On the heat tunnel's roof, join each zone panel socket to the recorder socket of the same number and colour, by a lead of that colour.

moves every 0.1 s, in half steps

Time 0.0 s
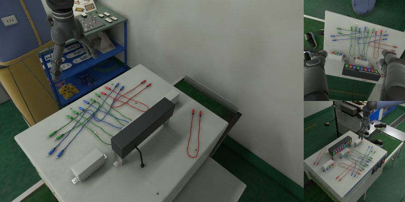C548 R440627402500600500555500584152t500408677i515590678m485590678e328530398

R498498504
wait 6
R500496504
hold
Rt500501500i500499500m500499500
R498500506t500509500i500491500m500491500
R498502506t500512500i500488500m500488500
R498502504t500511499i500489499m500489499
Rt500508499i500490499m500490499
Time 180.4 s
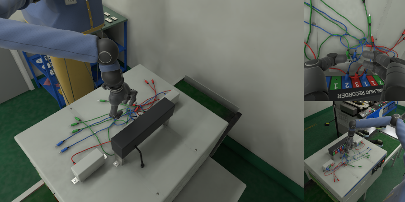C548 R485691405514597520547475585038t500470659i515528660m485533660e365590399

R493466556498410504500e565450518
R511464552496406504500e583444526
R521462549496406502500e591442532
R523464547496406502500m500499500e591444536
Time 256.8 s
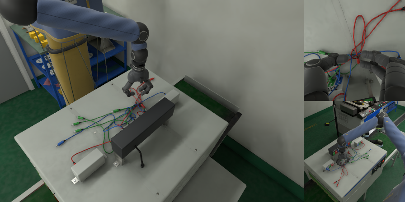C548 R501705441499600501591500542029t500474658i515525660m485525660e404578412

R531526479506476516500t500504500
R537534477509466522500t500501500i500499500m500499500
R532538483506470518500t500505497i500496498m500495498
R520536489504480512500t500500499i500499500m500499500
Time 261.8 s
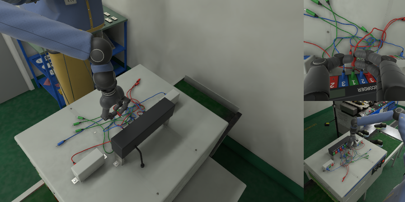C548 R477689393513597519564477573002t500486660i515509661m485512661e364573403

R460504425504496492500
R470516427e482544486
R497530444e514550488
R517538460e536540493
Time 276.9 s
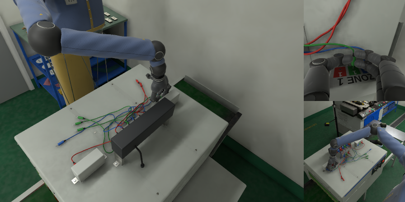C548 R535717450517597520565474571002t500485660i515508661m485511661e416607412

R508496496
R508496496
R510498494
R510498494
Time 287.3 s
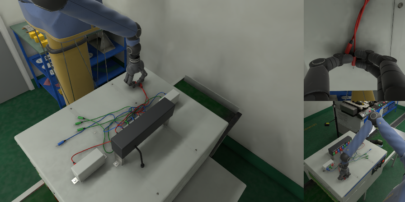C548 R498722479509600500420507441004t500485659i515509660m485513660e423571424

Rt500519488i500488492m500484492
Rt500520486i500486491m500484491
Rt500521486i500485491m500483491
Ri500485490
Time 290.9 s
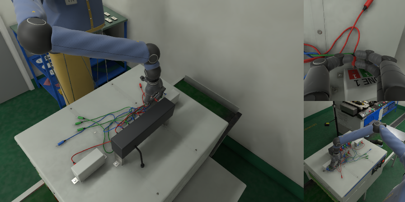C548 R525717445513596523565474571003t500486660i515510661m485512661e409603410

R500498504
hold
R500498504
hold
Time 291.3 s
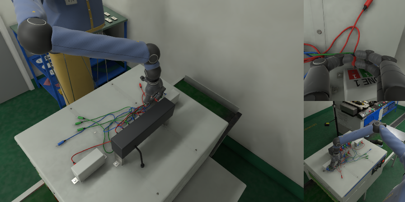C548 R525717446513596523565474571003t500486660i515510661m485512661e409603410

hold
hold
R502496502
R506494500498500498500
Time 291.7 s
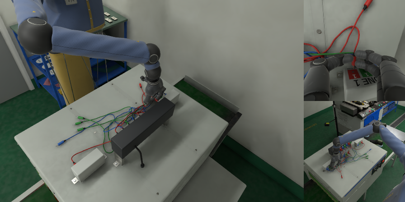C548 R526717445513596523565474571003t500486660i515510661m485512661e410603410

R508494496
R508496496498500498500
R508498496
R508498496
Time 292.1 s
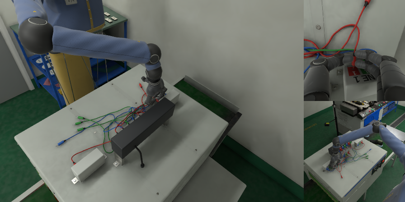C548 R528717444514596522565474572003t500486660i515510661m485512661e410603410

R506496496
R506496496
R508496496
R508498496
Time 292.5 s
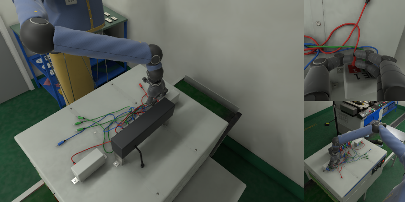C548 R529717442514596522565474572002t500486660i515510661m485512661e411603410

R510498496
R510496496
R510496494
R512496492
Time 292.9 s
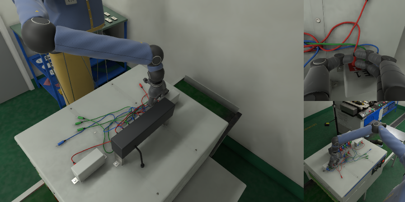C548 R530717441514597522565474572002t500486660i515510661m485512661e412604411

R512496492
R512496492
hold
R508496496
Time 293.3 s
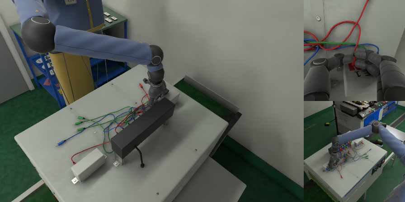C548 R530717441515597521563474573002t500486660i515510661m485512661e413604411

R506496500
R504496502
R502496502
R500496504
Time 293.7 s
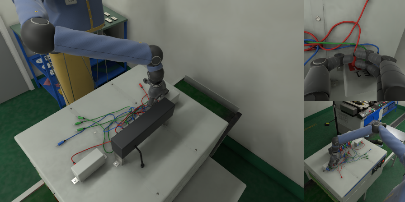C548 R530717441515596521563474573002t500486660i515510661m485512661e412604411

hold
hold
hold
hold
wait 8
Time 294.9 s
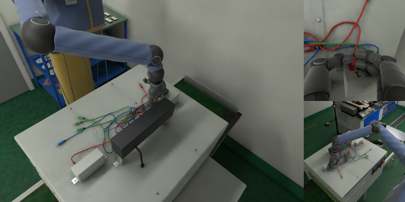C548 R530717441515596522564474572002t500486660i515510661m485512661e412604411

R500498504500500500500
hold
hold
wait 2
R500496504500500500500
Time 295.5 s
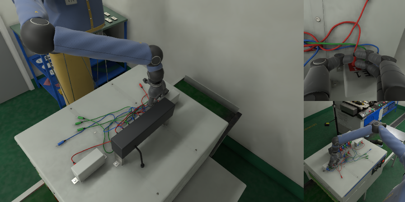C548 R530717441515596521564474572002t500486660i515510661m485512661e412604411

hold
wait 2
Ri500484489m500482489
R500496504500502502500t500510491i500494494m500492494
Rt500494497i500510498m500507498
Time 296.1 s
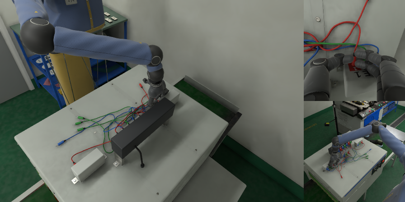C548 R530717441515597521564474572002t500486660i515510661m485512661e412604411

Rt500484500i500514498m500514499
Rt500482502i500517500m500517500
Rt500487502i500513501m500517501
Rt500496500m500512500
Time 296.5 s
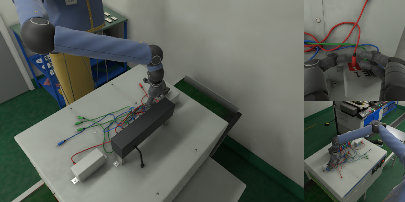C548 R530717441515597521564474572031t500471660i515524659m485525660e412604411

Rm500508500
Rt500501499
Rm500502500
Rm500500501
Rm500499500
R500496504m500498500
Rm500497500
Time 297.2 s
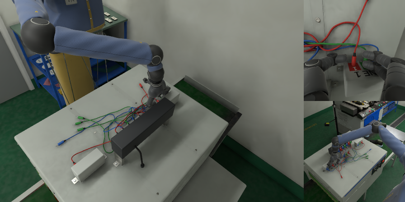C548 R530717441515597521564474572039t500470658i515529660m485533660e412604411

R500490504m500497500
R496476506m500496500
R492460512500492502500
R485454524498464502500
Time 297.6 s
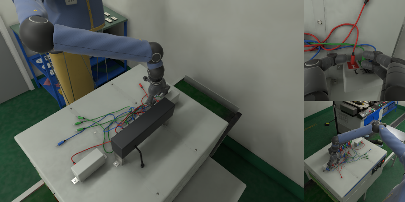C548 R529714442515597521564474572037t500470658i515529660m485530660e411601411

R479456535494436504500
R477468541492418504500e547434535
R479476541492410502500
R479486537490410502500
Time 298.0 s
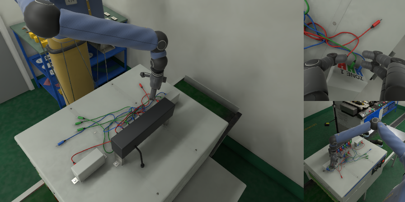C548 R524706449501598521516479597036t500470658i515529660m485528660e419589416

R479490533490410500500
R479492533490408500500e545442545
R479492533492406498500
R481492535492406496500
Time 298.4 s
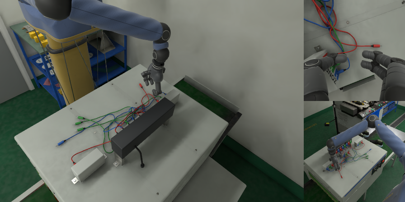C548 R520705455491599511452486587036t500470659i515529660m485528660e427576425

R479494535494408494500
R479496535494410492500e511454526
R477496533496410492500e507454524
R477496535498408492500e500460518
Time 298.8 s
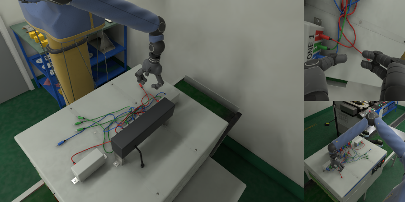C548 R515705461493600501408493538036t500470659i515529660m485528660e429566431

R475500537500408492500e494466512
R473502539500410492500
R471506541502420492500
R471514541502440494500
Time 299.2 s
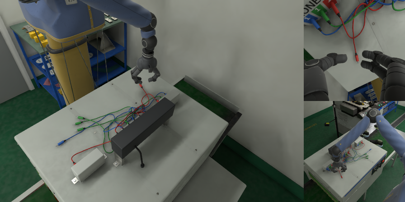C548 R510706469499600498403498475036t500470659i515529660m485528660e427558433

R475522537502462498500
R487522524502484500500
R494520512
R498512504
